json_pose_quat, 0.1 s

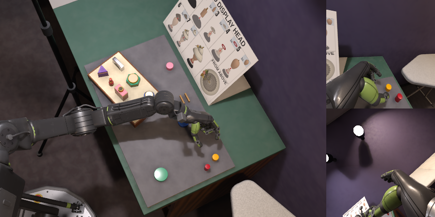R 404 -118 411, 19 98 -3, 95 -18 27, 96, tips 15 -12 123, 21 106 124, 4 106 125, -13 107 122, -28 104 102. L 667 376 103, 39 -61 -69, -85 -52 -2, 32, tips 15 -14 124, 15 -79 125, 6 -44 74, -10 -40 66, -21 -39 60. Base. Camera 511 -65 1486, -1 36 -93, 99 12 3
{"right": {"position": [0.404, -0.118, 0.411], "rotation": [0.363, -0.486, -0.529, -0.593], "gripper": 0.096, "thumb": [0.015, -0.012, 0.123], "index": [0.021, 0.106, 0.124], "middle": [0.004, 0.106, 0.125], "ring": [-0.013, 0.107, 0.122], "little": [-0.028, 0.104, 0.102]}, "left": {"position": [0.667, 0.376, 0.103], "rotation": [0.184, 0.798, -0.454, 0.351], "gripper": 0.032, "thumb": [0.015, -0.014, 0.124], "index": [0.015, -0.079, 0.125], "middle": [0.006, -0.044, 0.074], "ring": [-0.010, -0.040, 0.066], "little": [-0.021, -0.039, 0.060]}, "base": [0.000, 0.000, 0.000]}

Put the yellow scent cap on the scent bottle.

{"right": {"rotation": [0.363, -0.485, -0.530, -0.593]}, "left": {"position": [0.689, 0.362, 0.073], "rotation": [0.192, 0.803, -0.427, 0.369], "ring": [-0.010, -0.040, 0.065]}}
